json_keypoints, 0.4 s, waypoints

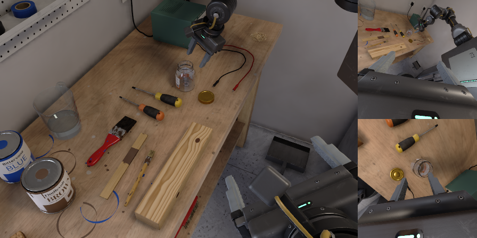R 364 -525 160, 25 -25 -94, 40 -85 33, 54. L 486 93 451, -24 -87 -44, -92 5 39, 110. Camera 662 265 788, -19 -64 -74, -95 30 -2
{"right": {"points": [333.8, -495.7, 272.2, 349.6, -493.8, 147.7, 379.0, -556.7, 172.3]}, "left": {"points": [513.8, 196.5, 504.0, 425.9, 95.9, 476.4, 545.3, 89.3, 425.6]}}

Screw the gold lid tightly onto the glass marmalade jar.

{"right": {"points": [328.9, -474.4, 260.4, 317.4, -466.0, 133.8, 380.5, -520.5, 153.4]}, "left": {"points": [514.0, 196.8, 503.4, 426.0, 96.1, 475.8, 545.5, 89.6, 425.0]}}
